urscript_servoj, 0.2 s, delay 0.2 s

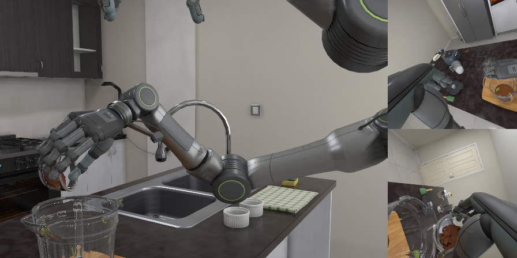R joints 59 35 77 65 -75 -59, 867 -289 297, 65 6 -76, 28 91 31, 81, tips 18 10 148, 25 111 150, 5 107 149, -15 105 145, -33 107 130. L joints 117 1 42 11 -116 32, 704 -93 585, 0 0 -100, -100 0 0, 114, tips 18 13 147, 25 -124 148, 5 -124 149, -15 -125 145, -33 -123 122. Torso joints 732. Camera 775 503 466, -22 -97 -11, -98 22 0
servoj([1.0314, 0.6110, 1.3428, 1.1292, -1.3044, -1.0379]) # right
rq_move(75) # right
set_thumb([0.018, 0.010, 0.148]) # right
set_index([0.025, 0.111, 0.150]) # right
set_middle([0.005, 0.107, 0.149]) # right
set_ring([-0.015, 0.105, 0.145]) # right
set_little([-0.033, 0.107, 0.130]) # right
servoj([2.0417, 0.0226, 0.7264, 0.1950, -2.0311, 0.5503]) # left
rq_move(0) # left
set_thumb([0.018, 0.013, 0.147]) # left
set_index([0.025, -0.124, 0.148]) # left
set_middle([0.005, -0.124, 0.149]) # left
set_ring([-0.015, -0.125, 0.145]) # left
set_little([-0.033, -0.123, 0.122]) # left
set_torso([0.732])

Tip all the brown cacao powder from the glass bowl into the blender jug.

servoj([0.9543, 0.6303, 1.4187, 1.2586, -1.2223, -1.3246]) # right
rq_move(109) # right
set_thumb([0.017, 0.029, 0.147]) # right
set_index([0.024, 0.105, 0.151]) # right
set_middle([0.005, 0.095, 0.148]) # right
servoj([2.0411, 0.0225, 0.7279, 0.1945, -2.0318, 0.5503]) # left
